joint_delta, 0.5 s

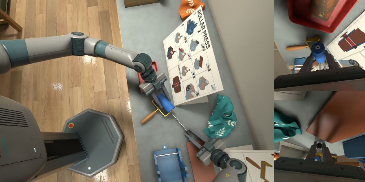R joints 58 39 -72 48 -60 79 -105, 664 -303 23, -12 70 -71, -99 -17 0, 24. L joints 46 17 -60 87 67 -59 151, 630 -104 67, 12 -68 -72, 99 17 0, 47. Torso joints 789. Base. Camera 458 -199 890, 9 26 -96, 87 -49 -5

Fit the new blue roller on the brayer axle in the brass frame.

R500500500500500500500476 L496501498495498502494490 B500500500
